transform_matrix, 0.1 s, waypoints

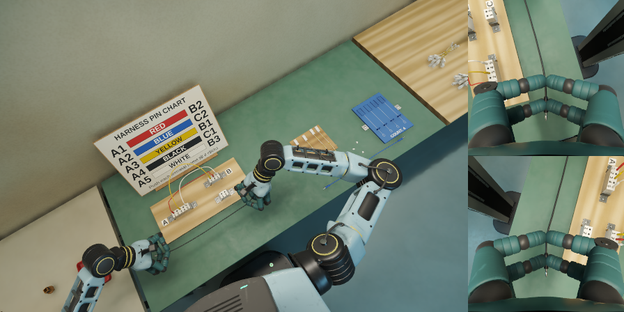R 333 -154 166, -14 51 -85, 96 27 0, 0, tips 19 -6 108, 19 7 109, -19 7 109, -19 -7 109. L 334 154 165, -15 -51 -85, -96 28 0, 0, tips 19 7 108, 19 -7 109, -19 -7 108, -19 7 108. Base. Camera 125 -95 1056, 39 -11 -92, -51 -85 -12
right matrix: -0.234 0.961 -0.145 0.333 0.816 0.275 0.509 -0.154 0.529 0.001 -0.849 0.166; gripper: 0.000; thumb: 0.019 -0.006 0.108; index: 0.019 0.007 0.109; middle: -0.019 0.007 0.109; ring: -0.019 -0.007 0.109
left matrix: -0.233 -0.961 -0.148 0.334 -0.815 0.276 -0.510 0.154 0.531 0.002 -0.848 0.165; gripper: 0.000; thumb: 0.019 0.007 0.108; index: 0.019 -0.007 0.109; middle: -0.019 -0.007 0.108; ring: -0.019 0.007 0.108
base: 0.000 0.000 0.000

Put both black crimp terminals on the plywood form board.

right matrix: -0.310 0.932 -0.187 0.331 0.794 0.362 0.488 -0.152 0.522 0.003 -0.853 0.130; index: 0.019 0.005 0.107; middle: -0.019 0.005 0.107; ring: -0.019 -0.005 0.107
left matrix: -0.243 -0.958 -0.153 0.333 -0.812 0.287 -0.508 0.153 0.530 0.001 -0.848 0.129; thumb: 0.019 0.006 0.108; index: 0.019 -0.005 0.108; middle: -0.019 -0.005 0.108; ring: -0.019 0.005 0.108
base: 0.000 0.001 0.000
